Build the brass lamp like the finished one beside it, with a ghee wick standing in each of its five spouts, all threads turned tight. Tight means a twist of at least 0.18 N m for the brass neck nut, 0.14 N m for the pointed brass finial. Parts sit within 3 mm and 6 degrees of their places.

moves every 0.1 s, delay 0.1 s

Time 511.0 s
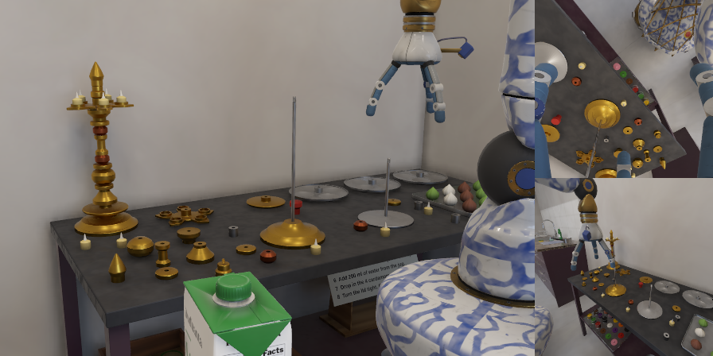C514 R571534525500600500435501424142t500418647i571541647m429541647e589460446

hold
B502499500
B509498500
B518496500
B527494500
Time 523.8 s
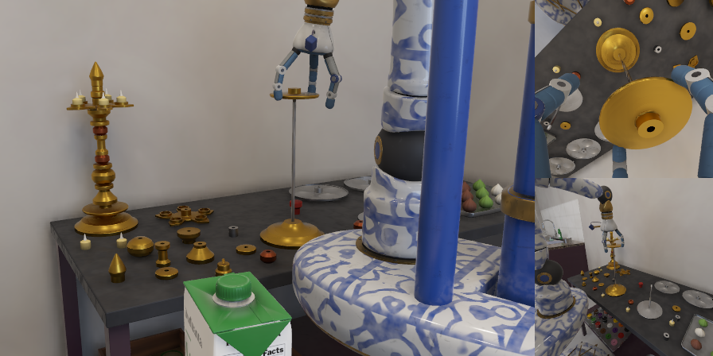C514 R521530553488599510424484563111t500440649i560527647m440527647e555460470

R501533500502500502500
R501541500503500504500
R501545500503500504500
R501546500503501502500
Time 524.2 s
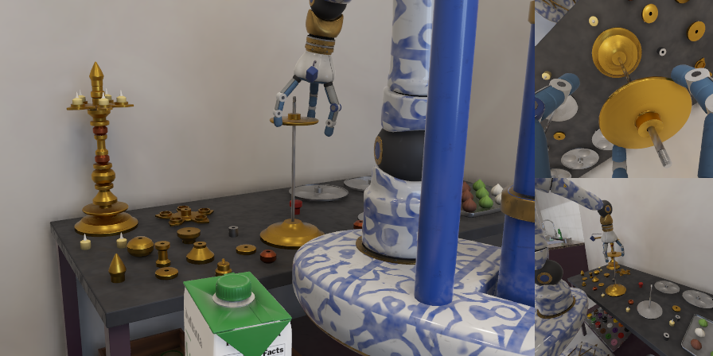C514 R521546553484598512425480563111t500440649i560526647m441527647e555460471

R500546500502501501500
R500545500
R501537500
R501526499
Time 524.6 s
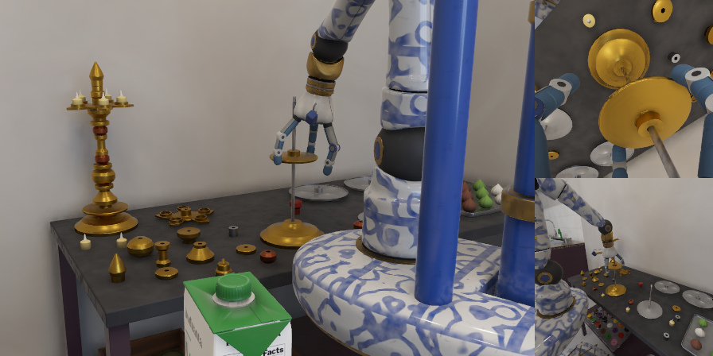C514 R521566553483598514425478563111t500440649i561526647m441527647e554460479

R501513499
R500503500
hold
hold
hold
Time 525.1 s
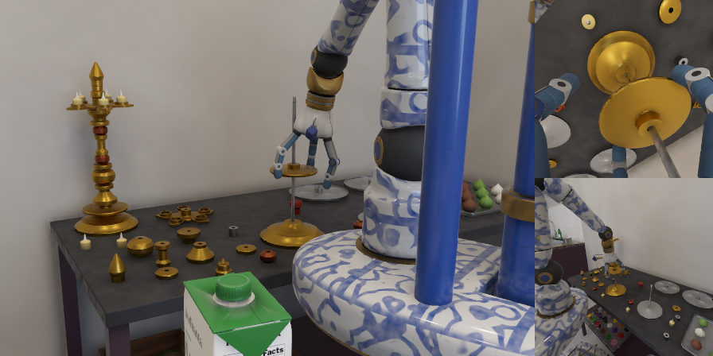C514 R521571553483598514425478563111t500440649i561526647m441527647e554460484

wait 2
R500507500
R500516500
R500527500
R500535500
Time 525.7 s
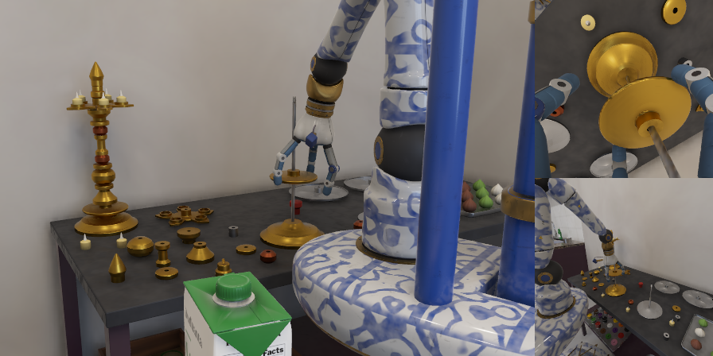C514 R521576553483598514425478563111t500440649i561526647m441527647e553460486

R501539499
R500537499
R500530499
R500521500
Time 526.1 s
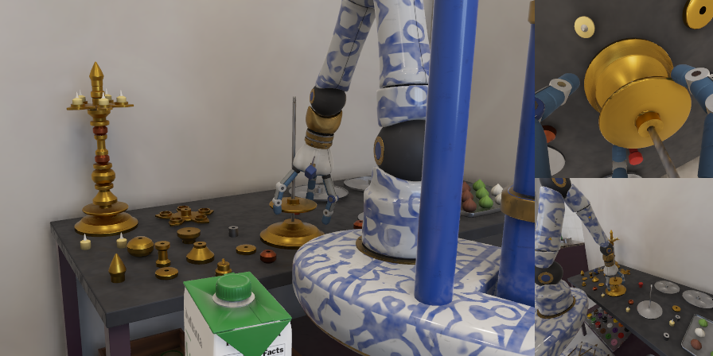C514 R521593553483598514425479563111t500440649i560526647m441527647e551464501

R501514499
R500509499t500499500i483497501m516497501
R500505500t500495500i488500502m510501502
Rt500488499i500507502m499508502
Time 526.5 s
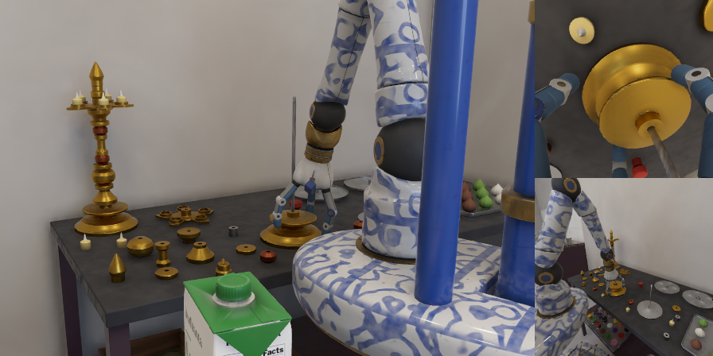C514 R521599553483598514425478563111t500439649i560526647m441526647e550466509

Rt500483498i508512500m491512500
Rt500488498i509512499m490510499
Rt500492498i507508498m493507498
Rt500497499i502503499m498503499
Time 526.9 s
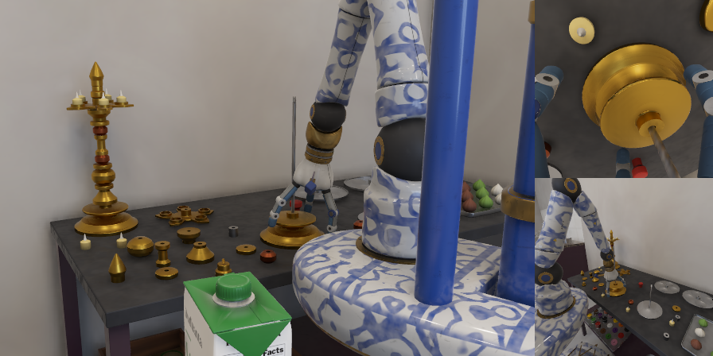C514 R521599553483598514425478563139t500423647i568538647m432538647e550467509

hold
hold
hold
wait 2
R501497499
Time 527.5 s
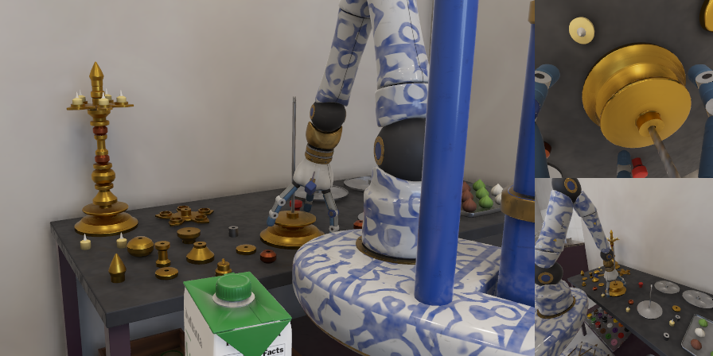C514 R521599553483598514425478563142t500420646i569540647m431540647e550467509

R501494499
R501491498
R502489498t500504500i498499500m502498500
R502489495499502499500t500509500i493496500m507495500
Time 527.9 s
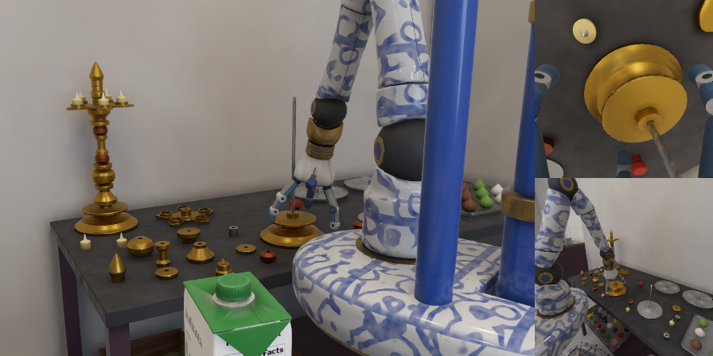C514 R521596552483598514425478563142t500421646i569540647m431540647e551466507

R500489491499505499500t500512500i490494500m510494500
R499489487498508498500t500510500i491494500m510494500
R498489484497509497500t500507500i491495500m510495500
R496490483497510496500t500505500i491495500m510494500
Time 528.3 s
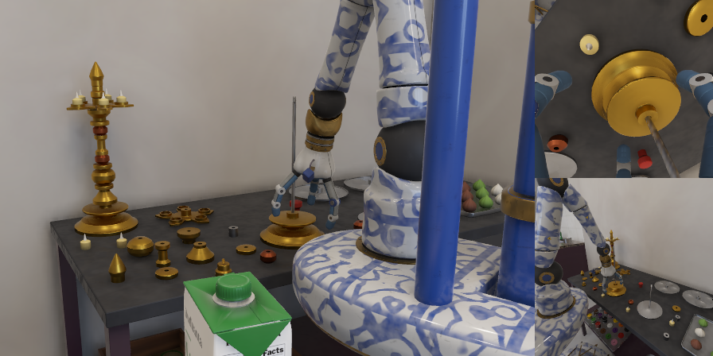C514 R521592547486598513431481569116t500434647i558533647m443533647e550463499

R494490482496511496500t500504500i491495500m510494500
R490491482496510497500t500505500i491495500m510494500
R486494484497508498500t500507500i490494500m510494500
R481497486498506499500t500509500i490494500m510494500
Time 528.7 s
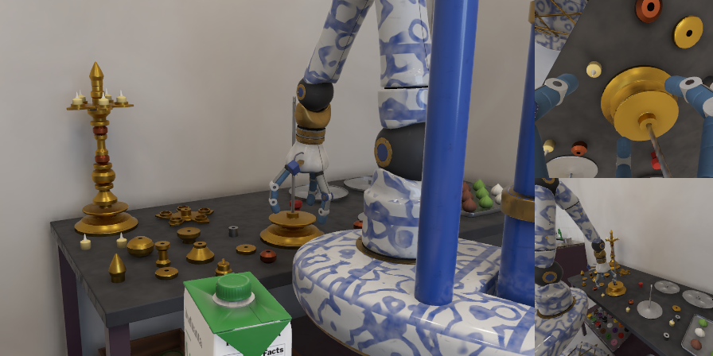C514 R518588540493599510441488580095t500440647i547527647m455526647e549461491

R477498487498504499500t500509500i490494500m510494500
R475499487498504499500t500508500i490494500m511494500
R474500487498504499500t500508500i489494500m511494500
R473500487498504499500t500511500i489494500m511494500
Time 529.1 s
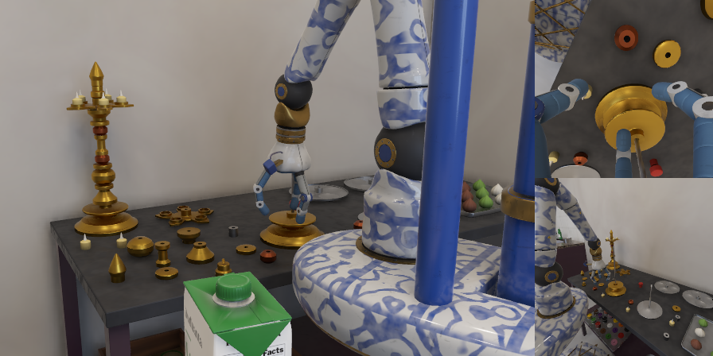C514 R508587534495600508447491584069t500451647i535520647m467519647e547462491

R474500487498504499500t500512500i490494500m505497500
R473500487499504500500t500512500i495497500m505497500
R473500487498504500500t500512500i497498500
R473500487498504500500t500502500i495497499m505497499
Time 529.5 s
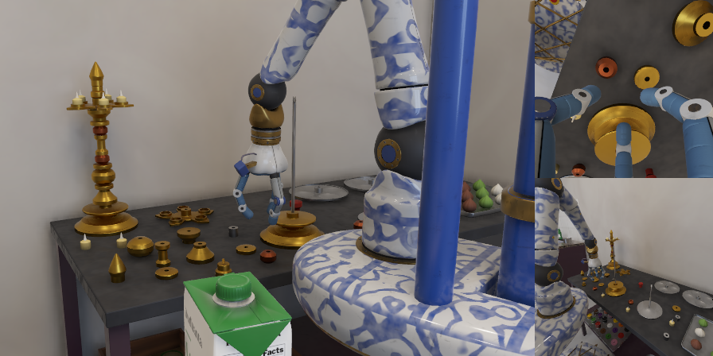C514 R496587528497600506452493587045t500466647i525514647m475514647e541463493

R474500487498504500500t500504499i491495497m508495497e489504508
R474500487498504500500t500504500i500500499m499500500
R475500488498504499500t500505499i498499499m502499499
R475501489499504499500t500502500i504503501m496503501
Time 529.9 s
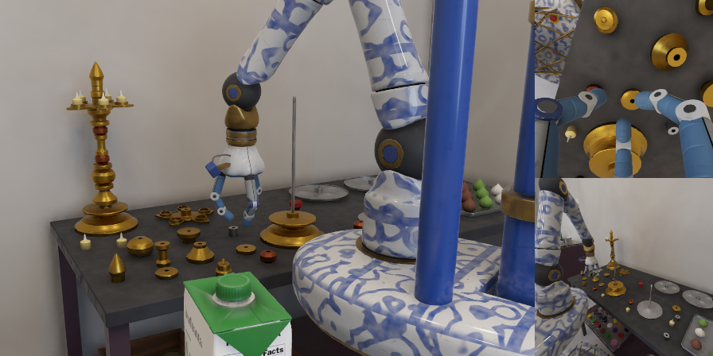C514 R483587522499600503458497591034t500472646i520512646m479512646e534465496

R477501492499503500500i503502501
R478503498498503500500
R479505502498503500500
R481507506499502500500
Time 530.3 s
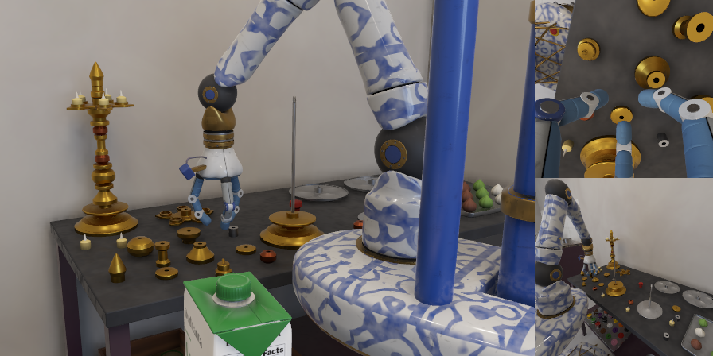C514 R475588521500600501462499593037t500473646i523513646m477513646e529467498

R484507508500502500500
R487506508
R490505507499501501500
R492504505499501501500
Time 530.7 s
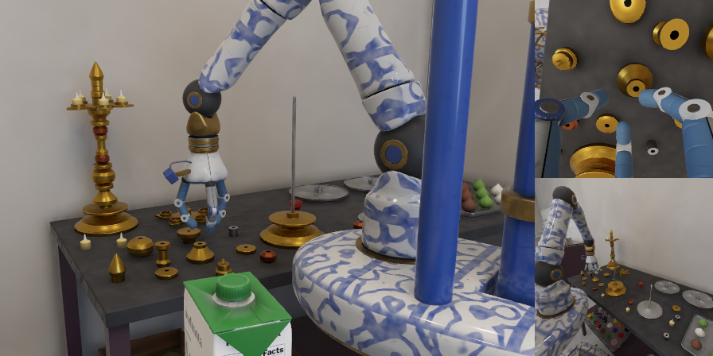C514 R468591524501600501465500593038t500473646i523514646m477514646e523471502

R494502504
R497501502
hold
hold
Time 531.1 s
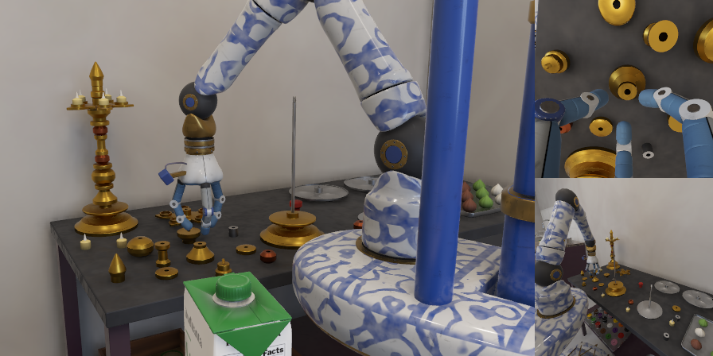C514 R466592525500600500465500594038t500473646i523514646m477514646e521473504

hold
R499506500
R498512501
R497516501
R497517501
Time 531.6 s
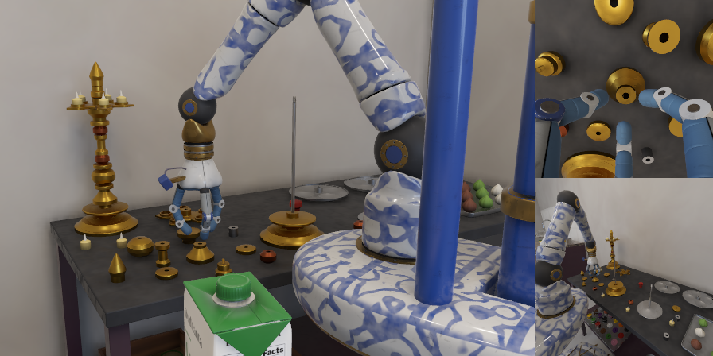C514 R465596526500600500465500594038t500473646i523514646m477514646e519474505

R498516501
R500513500t500502500i498499500m501499500
R501508500t500508500i493496500m506496500
R500504500t500507500i495497500m505497500
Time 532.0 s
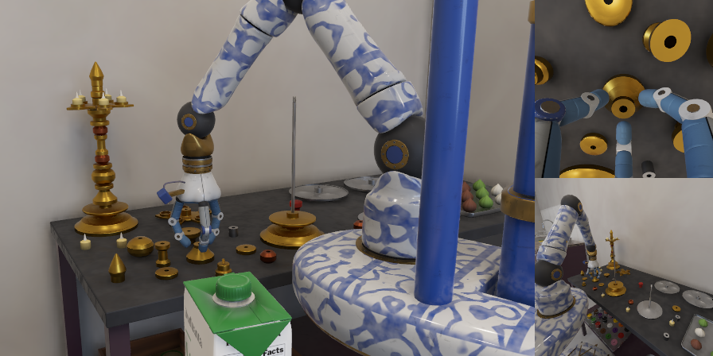C514 R465602526500600500465500594036t500474646i522513646m477513646e515478508

Rt500503499i495497498m505497498
Rt500501500i499499500m501500500
Rt500499501i497498501m503498501
Rt500499501m498501501
Rt500501500i499500500m501500500
Rt500506498i494497497m506497497
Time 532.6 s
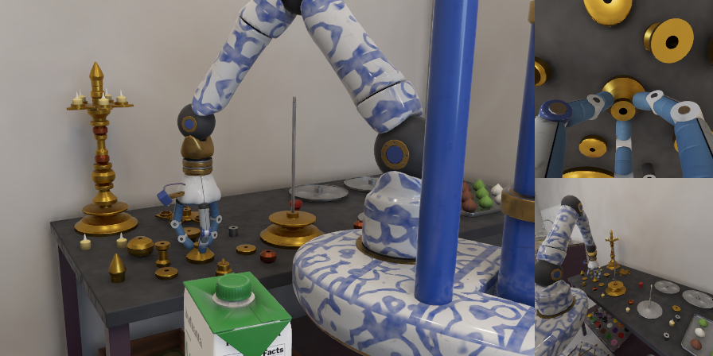C514 R465603526500600500465500594024t500480646i516510647m482510646e515478508

Ri494496496m507496497
Rt500506498i493496496m507496497
R500498500t500506498i492495496m508495497
R500490500t500507497i491494496m509494496
R500482497500499500500t500508496i490494495m510494495
R500482486500494500500t500509496i489494494m511493494
R500484474500488500500t500510496i488494494m512492494
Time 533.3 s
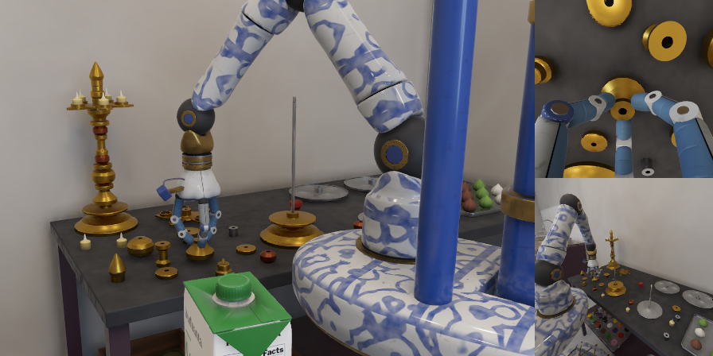C514 R465599525500600500465500594021t500481646i515509646m483510646e517476506

R499487461500482500500i487493493m514492493
R497489454500478500500t500511495i486492492m515491492
R486491462500478499500
R476492476500480499500m514491492
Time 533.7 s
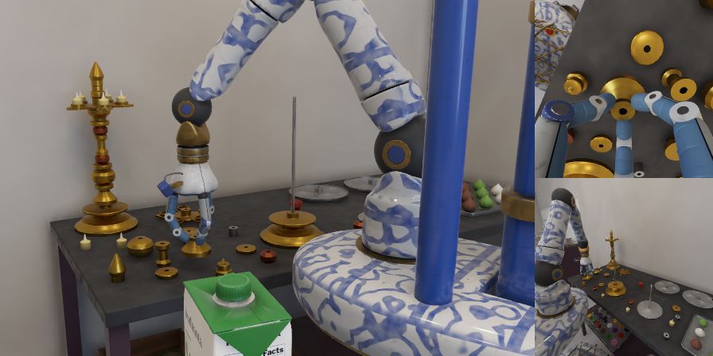C514 R464593510499600500443499582021t500481646i515509646m484510646e519472499

R473494489499484500500
R477496495499488501500
R487497499
R496498500500498500500
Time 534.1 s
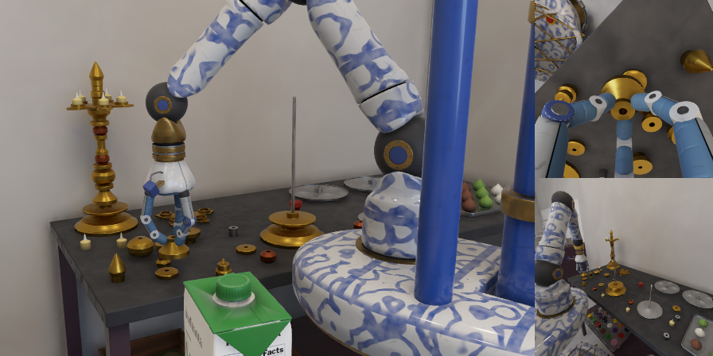C514 R453591503500600500424500565021t500481646i515509646m484510646e514475499

Ri486493493
hold
R500500500
R499504501
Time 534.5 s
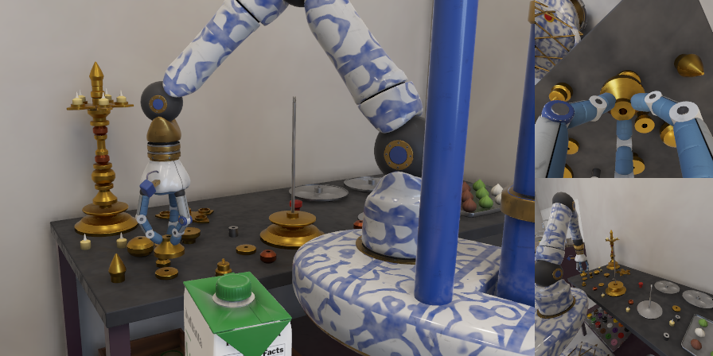C514 R452591503500600500423500564021t500481646i515509646m484510646e514475499

R497508502501500501500
R497510502
R497509501501500501500
R498509501
